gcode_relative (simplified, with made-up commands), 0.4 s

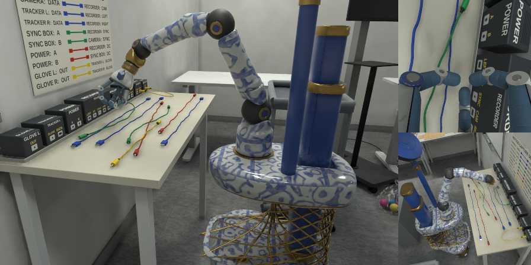R 611 101 875, 42 43 -80, 90 -33 30, 15, tips 0 -15 133, 14 8 133, -14 8 133. Base. Camera 74 1070 1156, 18 -92 -35, -98 -19 1

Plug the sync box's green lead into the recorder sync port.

G91 G1 X2.4 Y85.8 Z-11.9 A-2.1 B2.0 C14.6 S15.8
